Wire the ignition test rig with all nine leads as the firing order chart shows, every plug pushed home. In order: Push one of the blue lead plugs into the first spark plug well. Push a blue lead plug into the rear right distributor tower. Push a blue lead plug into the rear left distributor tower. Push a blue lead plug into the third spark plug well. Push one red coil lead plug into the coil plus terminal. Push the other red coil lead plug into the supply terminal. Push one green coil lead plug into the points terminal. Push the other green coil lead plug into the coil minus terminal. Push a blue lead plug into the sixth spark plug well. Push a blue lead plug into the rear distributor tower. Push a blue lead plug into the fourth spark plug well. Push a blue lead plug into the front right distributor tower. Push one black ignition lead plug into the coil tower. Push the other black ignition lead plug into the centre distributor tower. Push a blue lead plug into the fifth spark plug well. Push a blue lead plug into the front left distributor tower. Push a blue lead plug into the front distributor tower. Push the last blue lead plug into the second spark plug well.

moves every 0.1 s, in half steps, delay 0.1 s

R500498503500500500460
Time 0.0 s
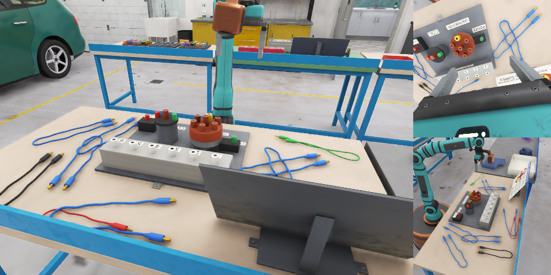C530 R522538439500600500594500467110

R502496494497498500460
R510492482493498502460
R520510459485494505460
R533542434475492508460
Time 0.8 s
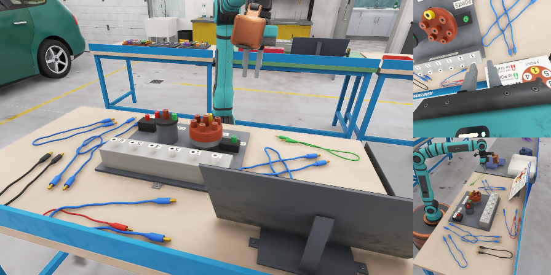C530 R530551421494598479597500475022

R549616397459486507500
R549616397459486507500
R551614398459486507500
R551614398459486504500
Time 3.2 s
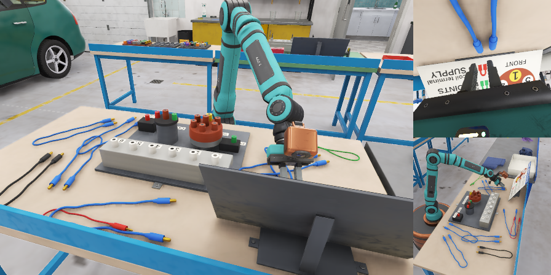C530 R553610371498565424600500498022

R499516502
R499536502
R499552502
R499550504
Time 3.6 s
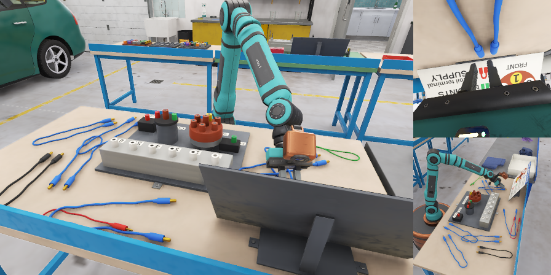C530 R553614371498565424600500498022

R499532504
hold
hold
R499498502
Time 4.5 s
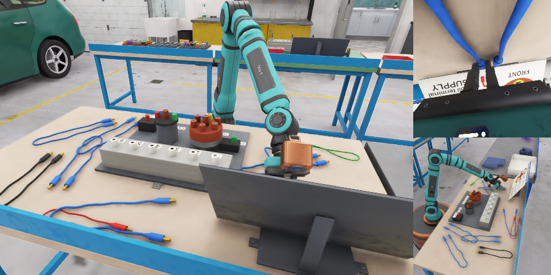C530 R553620371499564423600499498015

hold
hold
R500498503
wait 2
R499478504502502501500
R493458505504506501500
R478432510517516499500
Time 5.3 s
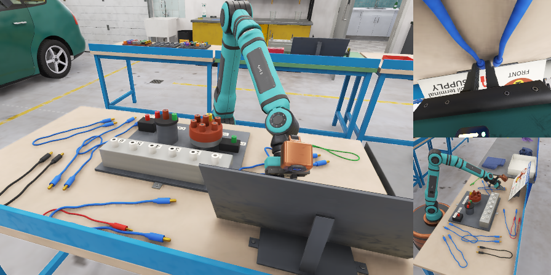C530 R553619371498564424600500497015

R462424517531526498500
R449424525545536494500
R441430531550540491500
R437438533554544486500
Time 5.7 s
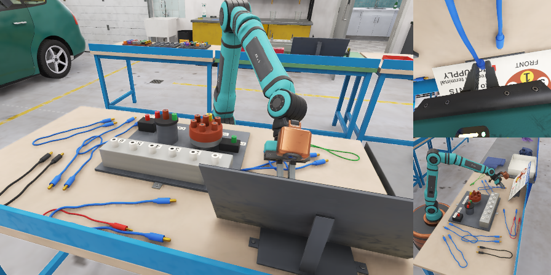C530 R548608374490575435599500484015

R434444533554546483500
R434450533555546479500
R432454533552546476500
R432454533550546472500
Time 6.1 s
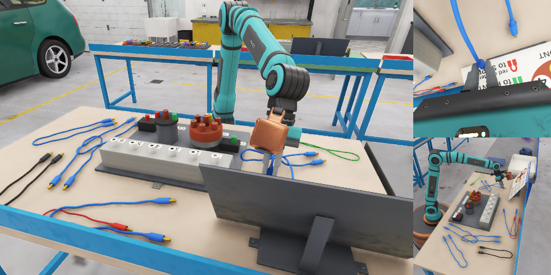C530 R537598379486593466591499458015

R433454535547548470500
R434454533546548465500
R434456533543548463500
R434456533541546459500
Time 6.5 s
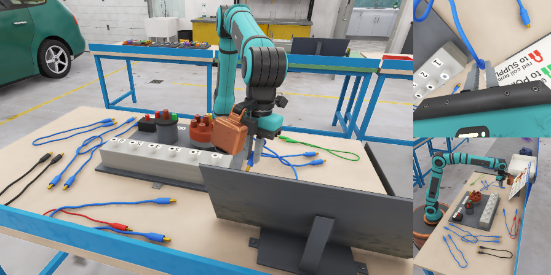C530 R525590386502600500573498431015

R433456535538546456500
R435460536535546453500
R436464535530546452500
R437476533527546450500
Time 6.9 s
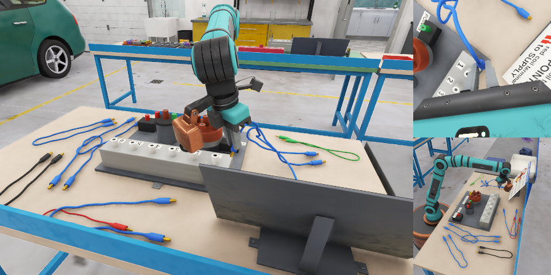C530 R515583391528595516553498415015

R440488530523544451500
R455510525517534462500
R473526516510520477500
R491526508
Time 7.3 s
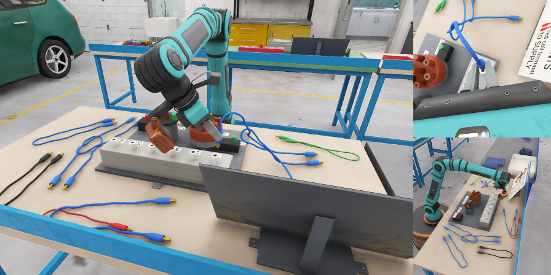C530 R505581396558580517529499404015

hold
R500502503
R500498503
hold
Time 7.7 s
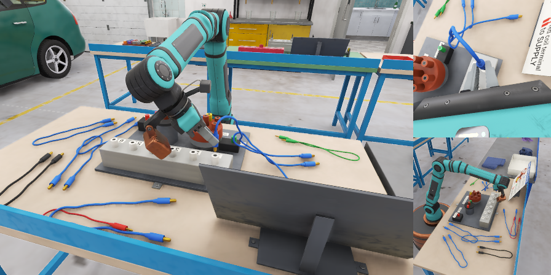C530 R504584397562577516526500403015

hold
R500504503501500498500
R500510503
R500516503
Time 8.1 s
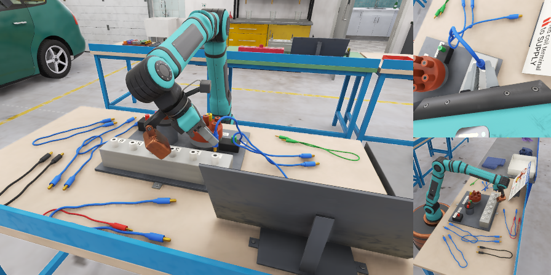C530 R504585397562577516526500403015

R499516502
R500516503
R500518503
R500512503
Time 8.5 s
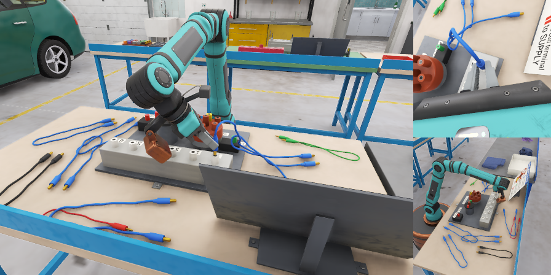C530 R504588397562576517526500403015

hold
hold
R500504503
hold
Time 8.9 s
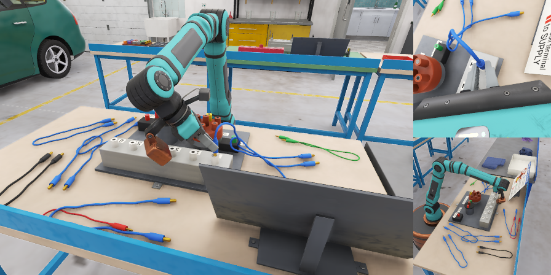C530 R504589397563576516525500403014

hold
R500514503
R500526503499500504500
R502538504500500506500
R502538504499500507500
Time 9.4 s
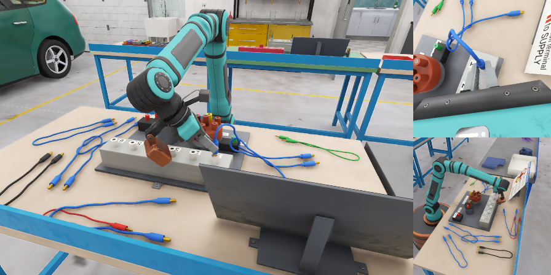C530 R504591397563576516525499403014

R502540504
R500532503
R500520503502498504500
R500506503502498504500
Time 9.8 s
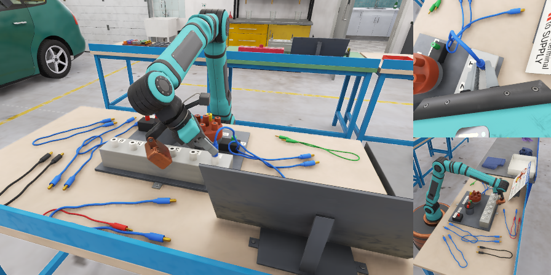C530 R504592397563576516525499403014

R500500503503498503500
R500494503500500503500
hold
hold
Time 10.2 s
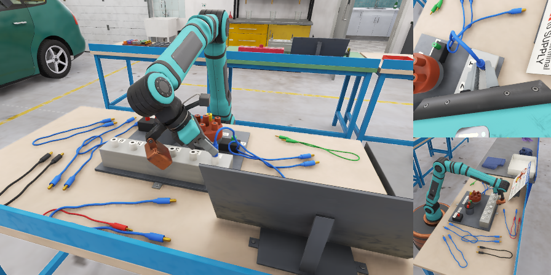C530 R504592397563576517526501403014

R500494503499500502510
R500494503500500500508
hold
hold
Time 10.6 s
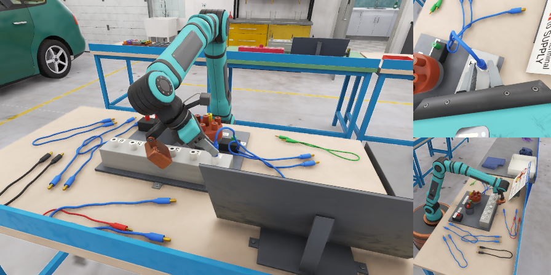C530 R504592397562576517525500403022

R499496502
R496478502499500502500
R494454500499500504500
R490414499498498509500
